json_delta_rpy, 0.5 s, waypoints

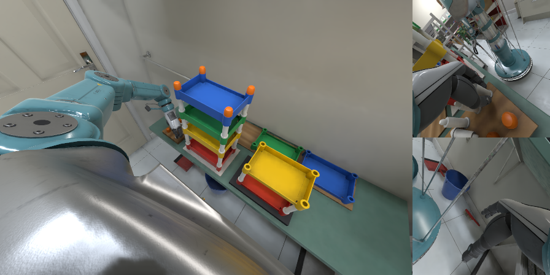R 129 -223 600, 4 -4 -100, 92 38 2, 96, tips 15 -12 123, 21 106 124, 4 106 125. L 360 463 868, -1 -2 -100, 26 97 -2, 19, tips 15 -28 124, 21 -62 125, 4 -62 125. Base. Head 38 53. Camera 95 46 1459, 47 37 -80, 62 -79 0

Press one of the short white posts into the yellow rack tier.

{"right": {"position": {"x": -0.1, "y": -0.1, "z": 0.0}, "thumb": {"thumb_x": 0.0, "thumb_y": 0.1, "thumb_z": 0.0}, "index": {"index_x": 0.0, "index_y": -0.1, "index_z": 0.0}}, "left": {"position": {"x": 0.3, "y": -0.1, "z": -8.0}, "rotation": {"roll": 0.1, "pitch": -0.1, "yaw": 0.0}, "grip": 0.12, "thumb": {"thumb_x": -0.4, "thumb_y": -5.0, "thumb_z": -0.3}, "index": {"index_x": 0.0, "index_y": 4.9, "index_z": 0.4}, "middle": {"middle_x": 0.5, "middle_y": 4.8, "middle_z": 0.2}}, "base": {"forward": -0.1, "left": 0.3, "turn_left": 0.0}}
